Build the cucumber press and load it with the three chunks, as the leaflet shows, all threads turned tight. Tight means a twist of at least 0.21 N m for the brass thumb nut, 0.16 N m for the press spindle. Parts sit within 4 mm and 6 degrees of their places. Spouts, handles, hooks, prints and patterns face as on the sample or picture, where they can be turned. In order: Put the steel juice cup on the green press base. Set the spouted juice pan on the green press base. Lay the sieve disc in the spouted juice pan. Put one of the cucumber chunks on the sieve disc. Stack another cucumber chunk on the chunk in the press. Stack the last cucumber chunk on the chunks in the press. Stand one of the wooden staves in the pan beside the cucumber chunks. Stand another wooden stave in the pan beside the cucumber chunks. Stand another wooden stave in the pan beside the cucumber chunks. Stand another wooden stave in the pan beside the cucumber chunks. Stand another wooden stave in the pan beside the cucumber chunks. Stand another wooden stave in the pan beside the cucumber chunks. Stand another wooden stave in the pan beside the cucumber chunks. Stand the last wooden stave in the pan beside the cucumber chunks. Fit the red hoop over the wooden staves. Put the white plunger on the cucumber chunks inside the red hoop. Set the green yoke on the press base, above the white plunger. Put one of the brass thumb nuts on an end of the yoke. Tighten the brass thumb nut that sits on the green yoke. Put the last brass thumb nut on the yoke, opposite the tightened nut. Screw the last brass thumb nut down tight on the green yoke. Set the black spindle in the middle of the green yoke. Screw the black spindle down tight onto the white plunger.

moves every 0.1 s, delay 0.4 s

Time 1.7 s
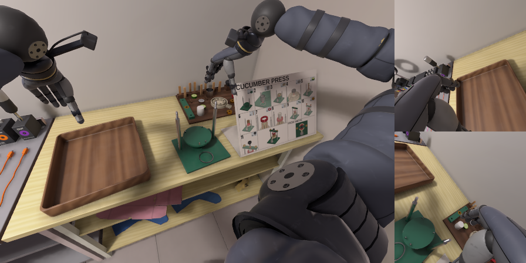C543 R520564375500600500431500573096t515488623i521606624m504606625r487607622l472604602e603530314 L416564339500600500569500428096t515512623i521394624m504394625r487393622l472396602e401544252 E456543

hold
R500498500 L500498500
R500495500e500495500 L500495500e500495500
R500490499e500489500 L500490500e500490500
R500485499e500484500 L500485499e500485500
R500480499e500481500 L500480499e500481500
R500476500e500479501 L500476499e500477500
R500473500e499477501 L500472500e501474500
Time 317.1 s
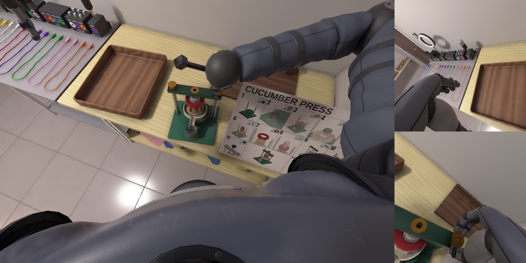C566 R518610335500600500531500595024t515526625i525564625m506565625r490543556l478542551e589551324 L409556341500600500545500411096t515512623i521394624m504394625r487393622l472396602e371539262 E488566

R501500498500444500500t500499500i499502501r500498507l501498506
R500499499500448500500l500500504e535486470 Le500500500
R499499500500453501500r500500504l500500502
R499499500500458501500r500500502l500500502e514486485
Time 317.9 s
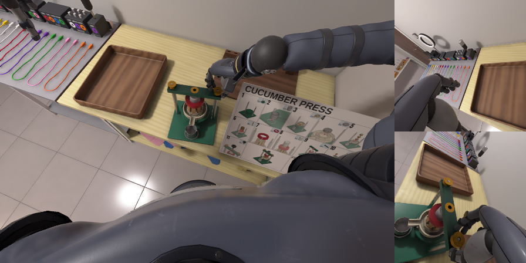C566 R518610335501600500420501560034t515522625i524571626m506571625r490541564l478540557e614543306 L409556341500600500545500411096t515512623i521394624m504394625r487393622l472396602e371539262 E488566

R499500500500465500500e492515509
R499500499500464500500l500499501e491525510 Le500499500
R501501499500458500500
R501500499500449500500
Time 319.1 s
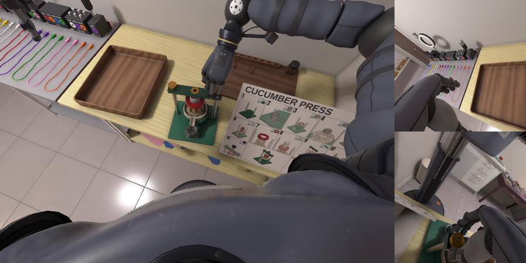C566 R518611334499600500474500403024t515525625i524565626m507564626r490540566l478539559e590552323 L409557341500600500545500411096t515512623i521394624m504394625r487393622l472396602e371539262 E488566

R500500500501502500500r500500497
R500500499500503500500t500516495m500493497r500500497l501500497
R500500499500518500500r500500497e514498494
R499500499500539500500r500500497l500500498
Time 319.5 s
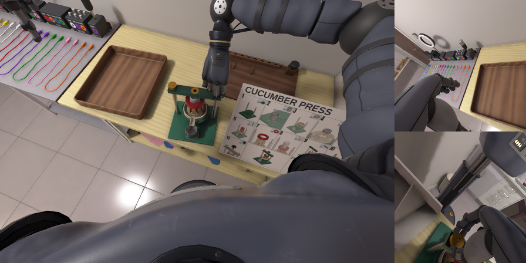C566 R518611334500600500488500401021t516527625i524563625m506564625r490540564l479540558e586552325 L409557341500600500545500411096t515512623i521394624m504394625r487393622l472396602e370539262 E488566

R500499499500553500500t500517495r500500497l500500498e540497479
R500499500500557500500t500516496l500500498
R499500500501556500500r500501497l500501498
R499500500501555501500t503518495i498493498m499491496l500501498e536491472
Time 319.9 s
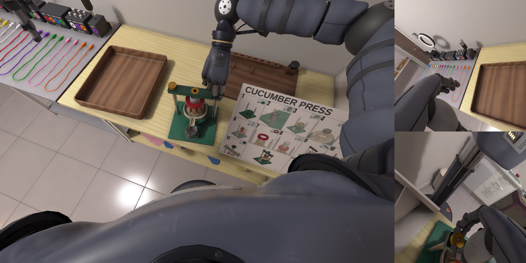C566 R519611334500600500470500405021t515527624i524562625m507564625r490540561l479540555e588552324 L409557341500600500545500411096t515512623i521394624m504394625r487393622l472396602e371539262 E488566

R499499501500550501500t503517496i499494499m499492497
R500500501500543501500t503516496r500501499l500501499e519488483
R500500501500538500500i499494498l500501499
R500500500500537500500t501515496r500502499
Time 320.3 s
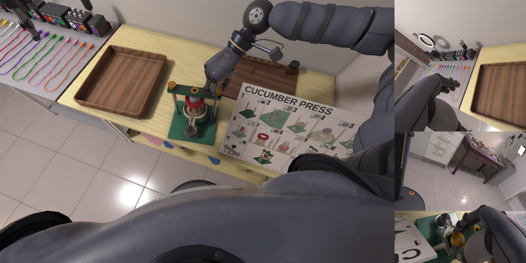C566 R518611334501600500410501456021t514527624i524562625m507564625r490541558l478540553e605550314 L409556341500600500545500411096t515512623i521394624m504394625r487393622l472396602e370539262 E488566

R500500500500536500500t501516496i498493498m500491497e504494495
R500500501500535500500t501515496m500492497
R500500501500536500500t502515496
R500500501500539500500i499493498
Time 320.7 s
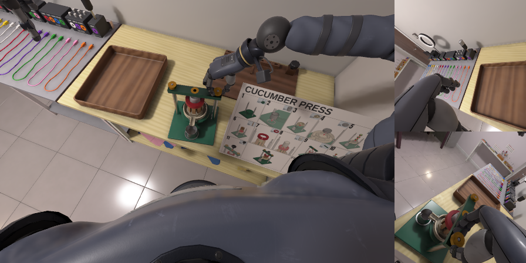C566 R518611334501600500403500523021t515528624i524563625m506564625r490542556l478542551e615545305 L409556341500600500545500411096t515512623i521394624m504394625r487393622l472396602e371539262 E488566

R500500501500543500500e485507515 Le500500500
R500500501500548500500t502516496m500491497
R501500501500553500500t502518494i499491497m499490496
R501500501500556500500t502520494m499489496e451509535
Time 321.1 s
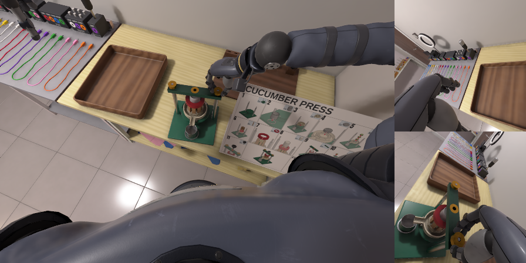C566 R518610335500600500428500569021t514528624i523563625m506565625r490543556l478542551e614546306 L409556341500600500545500411096t515512623i521394624m504394625r487393622l472396602e371539262 E488566

R501500501500557500500t503521493i498490496
R501499501501543499500t502519494i498491497
R501500500500521499500t502521493i498491497
hold
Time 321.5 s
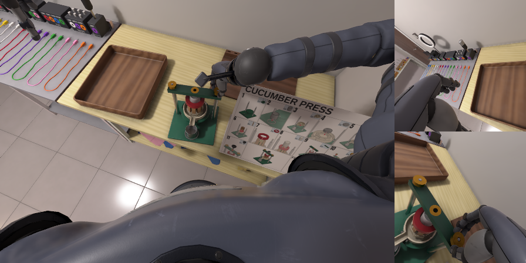C566 R518610335499600500494500600020t515528624i524562625m506565625r490543556l478542551e600549318 L409555341500600500545500411096t515512623i521394624m504394625r487393622l472396602e371539262 E488566

Rt503518495i499493498m500490496
Rt502514496i499494498m500492497
Rt500507498i499497499m500496498
R501500500500499500500t499500500i499500500m499500500
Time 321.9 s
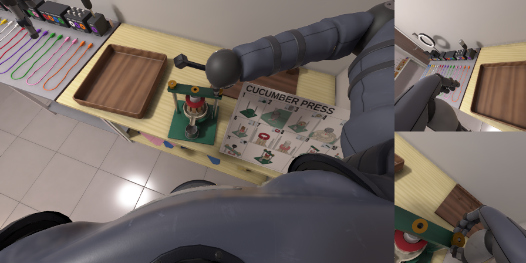C566 R518610335500600500532500595020t515528624i524562625m506564625r490543556l478542551e590552323 L409555341500600500545500411096t515512623i521394624m504394625r487393622l472396602e371538262 E488566

R501500500500498500500t499499500i500501500m500502500
R501499500500497500500t500498500i500503500m500503500
R501500500500483500500t500497500i500504500m500504500
R500500500500462500500t500496500i500506500m500505500r500499502l500499502
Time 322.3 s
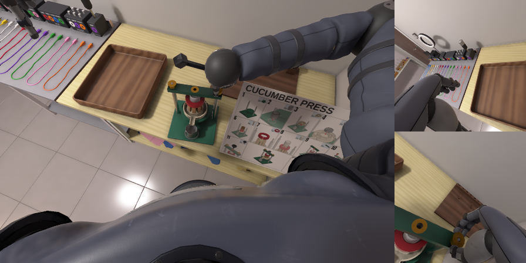C566 R518610335500600500532500595022t515527624i524563625m506564625r490543556l478542551e589552324 L409555341500600500545500411096t515512623i521394624m504394625r487393622l472396602e371538262 E488566

R500500499500448500500r500499504l500499503e550488470
R501500498500443500500t500499500r500497505l501498506
R500499498500446500500t500501500r500499506l500499504e541488468
R499499499500452501500l500500503e527486475 Le500500500
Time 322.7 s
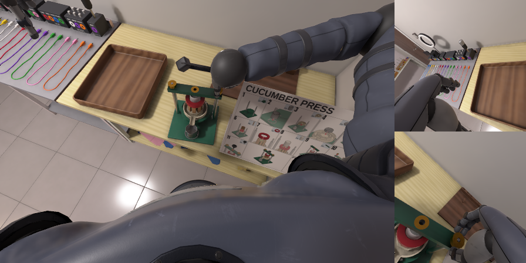C566 R518610335500600500514500599029t515523625i523567625m506568625r490543556l478542551e592551322 L409555341500600500545500411096t515512623i521394624m504394625r487393622l472396602e371538262 E488566

R499499500500456501500r500501503l500500502
R499500500500460501500r500500502
R500499501500463501500l501499502
R501499501500465501500r500499501
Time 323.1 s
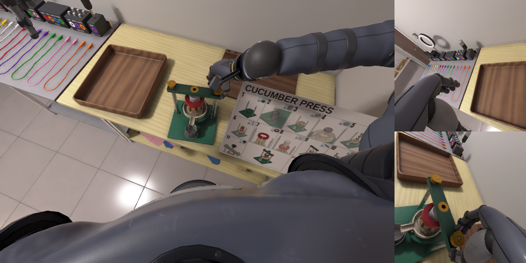C566 R518610335501600500441501581034t515522625i524570625m506571625r490540563l478540556e610547310 L409555341500600501545501411096t515512623i521394624m504394625r487393622l472396602e370539263 E488566

R500499501500465501500
R499500500500464500500e492510509
R499500499500463500500e491521510 Le500497499
R500501498500459500500
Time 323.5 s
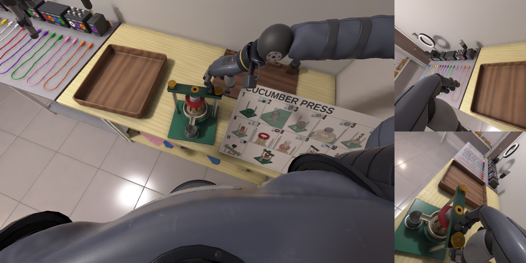C566 R518609335501600500405501530033t515523625i524570625m506571625r490540565l479539559e615541305 L409555341500600500545500411096t515512623i521394624m504394625r487393622l472396602e371538263 E488566

R501500499500451500500
R500499500500445500500
R500500500499443500500
R500500500500442500500t500506500i500492500m500492500
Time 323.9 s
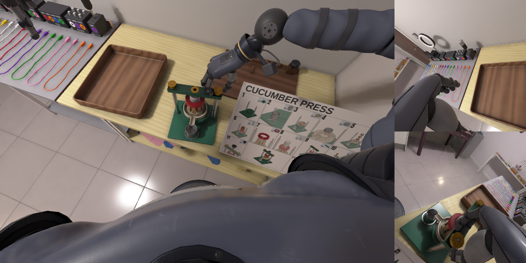C566 R518609335501600500401501484033t515523625i524570625m506571625r490540566l479539559e612545308 L409555341500600500545500411096t515512623i521394624m504394625r487393622l472396602e371538262 E488566

R500500499500442500500i500490500m500489500e454500525
R501500499500455499500t500506500i500495500m500495500
R500500500t499502500
Rt499511497i499498499m500498498l500500499
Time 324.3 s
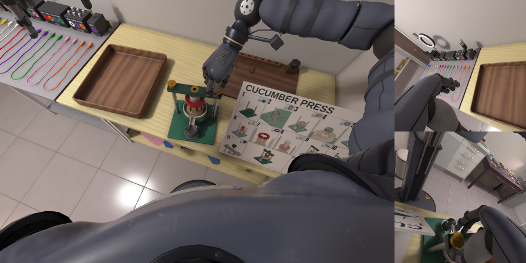C566 R518609334499600500451500413030t515524625i524569625m506569625r490540566l479539559e595551320 L409555341500600500545500411096t515512623i521394624m504394625r487393622l472396602e371537262 E488566

Rt500518495i499493498m500493497r500500497l500500498
R500500499501501500500t500523492i499490497m500490496l501500497
R500500499501502500500t500522493r500500497
R500500499501514499500t500522493i498490497m500490496r500500497l501501497
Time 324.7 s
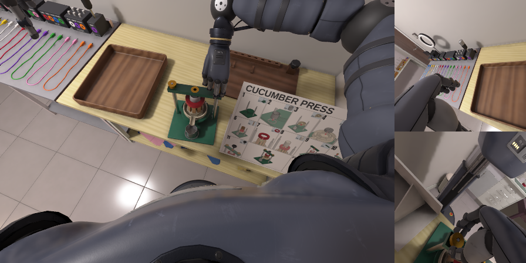C566 R518609334500600499488499401023t516526625i524564625m506564625r490540566l479539559e586551325 L409555341500600500545500411096t515512623i521394624m504394625r487393622l472396602e371538262 E488566

R500500499501536499500
R500500499500551500500r500500497l500500498e540499479
R499500499500556501500i499491497r499500497l500500498 Le501502502
R499500500500557500500
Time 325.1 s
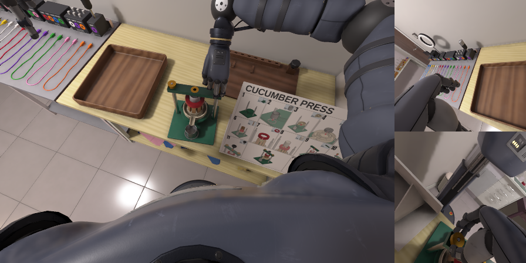C566 R518610334500600500480500402020t516527624i524562625m506563625r491540562l479539556e588551324 L409555341500600500545500411096t515512623i521394624m504394625r487393622l472396602e371538262 E488566

R499500500500557500500e538493471
R499500501501553501500t503522493m499489496r500501498l500501499e530485475
R500500501501546501500
R500500501500540500500
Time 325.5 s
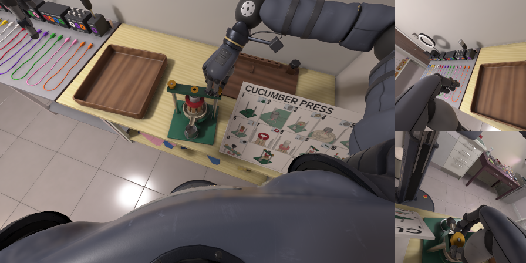C566 R518610334500600500423500436020t515527624i524562625m507564625r490540559l479540553e600551317 L409555341500600500545500411096t515512623i521394624m504394625r487393622l472396602e370538262 E488566

R500500501499537500500r500502499l500501499
R500500501500536500500e505492495
R500500500500535500500
R500500500500536500500
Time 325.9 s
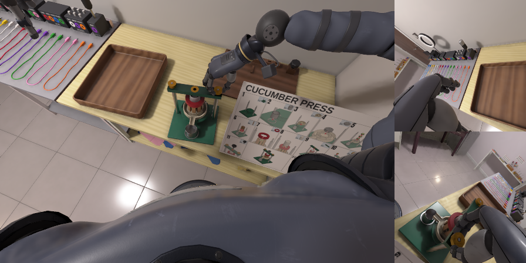C566 R518609335501600500400500510020t515528624i524562625m506564625r490541557l478541552e614545306 L409555341500600500545500411096t515512623i521394624m504394625r487393622l472396602e371538263 E488566

R500501501500540500500
R500500501500543500500
R501500501500548500500e474507524
R501500501500553500500
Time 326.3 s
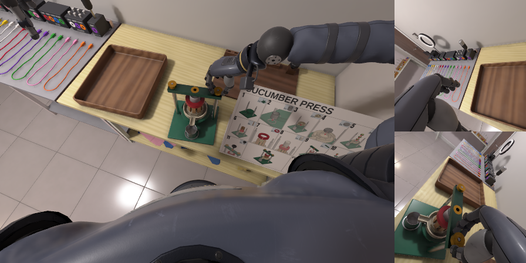C566 R518610334500600500418500558020t515528624i524562625m506564625r490542556l478542551e615545305 L409555341500600500545500411096t515512623i521394624m504394625r487393622l472396602e371538262 E488566

R501500501500556500500
R501500501500557500500e446512533
R501500501500543499500
R501500500500521499500
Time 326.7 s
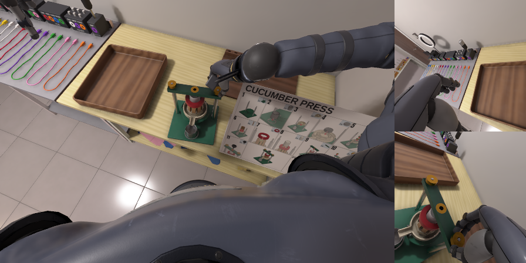C566 R518609335500600500464500593020t515528624i524562625m506564625r490542556l478542551e610547310 L409555341500600500545500411096t515512623i521394624m504394625r487393622l472396602e371538262 E488566

hold
hold
Rt503521494r499501500
Rt501510498i499496499m500495498r500501500
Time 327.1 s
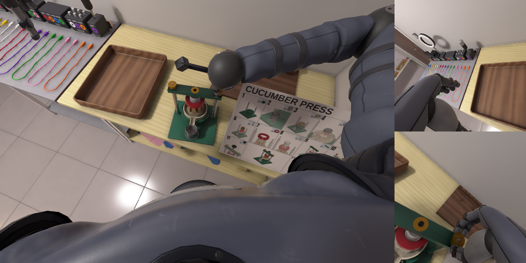C566 R518610335500600501530500595020t515528624i524562625m506564625r490542556l478542551e591553323 L409556341500600500545500411096t515512623i521394624m504394625r487393622l472396602e371538262 E488566

R501500500500498500500t499500500i500501500m500501500r500499500
R501500500500497500500t499499500i500502500m500502500r500499500
R501500500500494500500t500498500i500503500m500503500
R500500500499476500500t500497500i500503500m500504500
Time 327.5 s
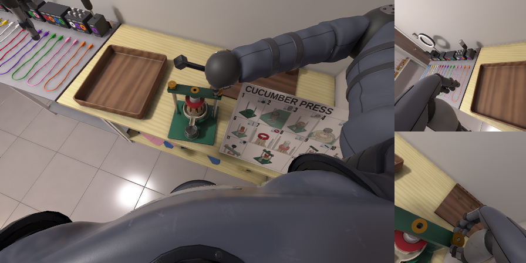C566 R518610335500600501532500595020t516528624i524562625m506564625r490543556l478542551e589553323 L409556341500600500545500411096t515512623i521394624m504394625r487393622l472396602e371538262 E488566

R500500500499455500500t499496499i500506500m500505500r500500502l500499502e542488476
R501500499500445500500r500499504l501497503
R501499498501444501500t499499500r500499503l501498505
R500499499501448501500t500501500r500499506e536487470
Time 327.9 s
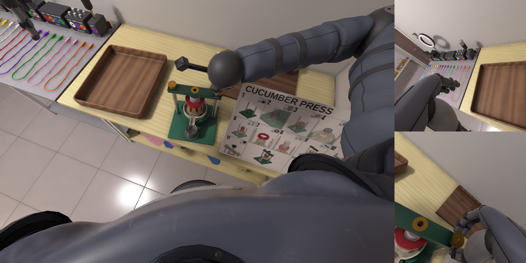C566 R518610335500600500516500599027t516524625i524565625m506567625r490542556l478542551e594552321 L409556341500600500545500411096t515512623i521394624m504394625r487393622l472396602e371538262 E488566

R499499499500453500500l500500502
R498499500500458501500r500500504l500500502e513485487 Le500501500
R499500500500462501500r500500502
R500499501500464501500r500500502l500500502
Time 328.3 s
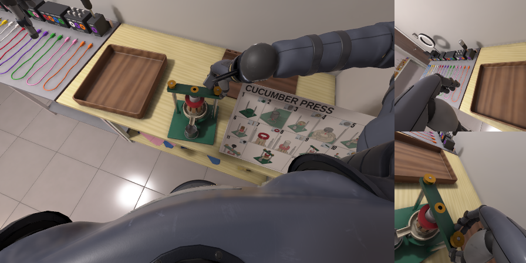C566 R518610335501600500443501582034t515522624i524570625m506571625r490541561l479539556e611547309 L409555341500600500545501411096t515512623i521394624m504394625r487393622l472396602e370538263 E488566

R501499500500465501500
R501500500500465501500l501500502
R500500500500464500500e492514509
R499500500500462500500e488524511
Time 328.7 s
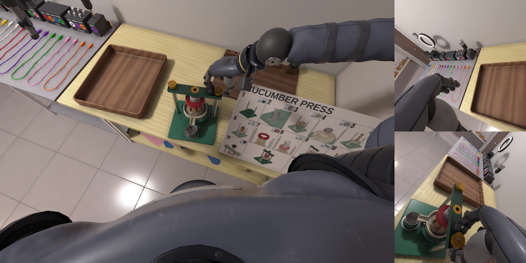C566 R518610334501600500410501543033t515522624i524570625m506571625r490540565l478539558e615543305 L409555341500600500545500411096t515512623i521394624m504394625r487393622l472396602e371539262 E488566

R500500499500455500500
R500500499500447500500
R500499499500443500500
R500500499500443500500t500503500i499497500m500497500
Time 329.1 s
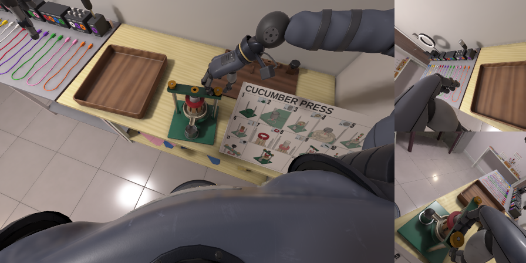C566 R518610335501600500401501486033t515523624i524570625m506571625r490540566l479539560e612546308 L409555341500600500545500411096t515512623i521394624m504394625r487393622l472396602e371538263 E488566

R500500500500443500500t500511500i499490500m500489500
R500500500500445499500t500504500i499498500m500498500l500500499e456499523
R500500500500464499500t501510497i499497499m500497498r500500497l500500498
Rt500518494i499495498m500495497l500500497
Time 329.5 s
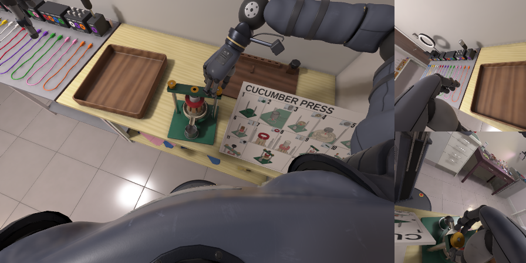C566 R518609334499600501440500420032t515523624i524570625m506570625r490540566l479539560e598551319 L409555341500600500545500411096t515512623i521394624m504394625r487393622l472396602e371538262 E488566

R500500499501499499500t500520494i499493498m500493497r500500497
Rt500520494i499492498m500492497r500500497l501501497
R500500498501502499500i499492498r500500497
R500500498501505499500r500500497l501501498
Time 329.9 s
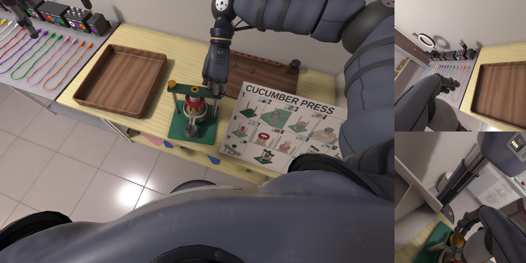C566 R518609334499600499488499401023t517527624i523565625m506565624r490540565l479539558e587551324 L409555341500600500545500411096t515512623i521394624m504394625r487393622l472396602e371538262 E488566

R500500499501522500500r500500497l500500498
R500500499501543500500l500500498e533498484
R500500499500555500500r500501497l500500498
R499500499500557500500
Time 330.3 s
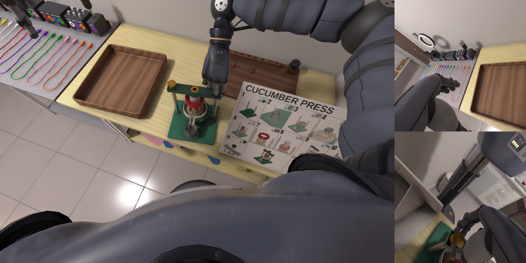C566 R518609334500600500486500401021t517528624i523564625m507564624r490540561l479540555e586551325 L409555341500600500545500411096t515512623i521394624m504394625r487393622l472396602e371538262 E488566

R499500499500557500500e540496471
R499500500500556500500t502520494r499501499l500501499
R499500500501550501500
R499500500501543501500e520489482
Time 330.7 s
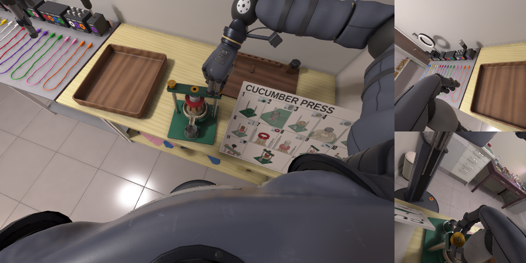C566 R518609334500600500432500427021t516528624i523563625m507565624r490541558l479540552e597551319 L409554341500600500545500411096t515512623i521394624m504394625r487393622l472396602e371538263 E488566

R499500501500539500500r500502499l500501499
R499500501499538500500e508499492 Le500500500
R499500500500538500500
R500500500500539500500
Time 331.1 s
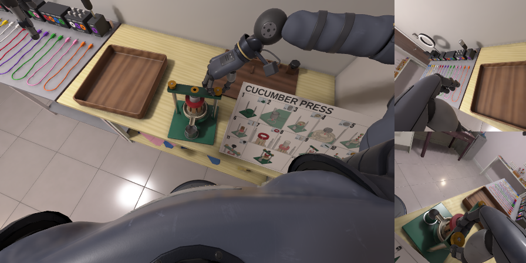C566 R518610335500600501400500502021t516528624i523563625m507565624r490542557l478541551e614548306 L409555341500600500545500411096t515512623i521394624m504394625r487393622l472396602e371539263 E488566

R500500501500541500500
R500500501500543500500
R500500502500546500500
R500500502500551500500
